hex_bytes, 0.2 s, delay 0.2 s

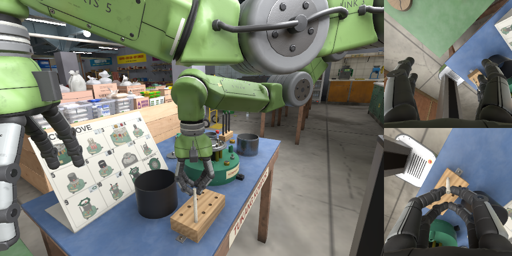R -3 289 440, 0 100 0, -100 0 -4, 4, tips 18 -9 146, 18 11 146, -18 6 145, -18 -5 145. L -195 127 203, 0 100 0, -15 0 99, 126, tips 18 74 147, 18 -74 147, -18 -74 147, -18 74 147. Base. Camera 1186, -1 28 96, 100 4 0

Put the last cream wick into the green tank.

68379F6BD8017EF82BFFF800800800800800800800800800800800800800800800800800800000800800800800800800800800800800800800800800800
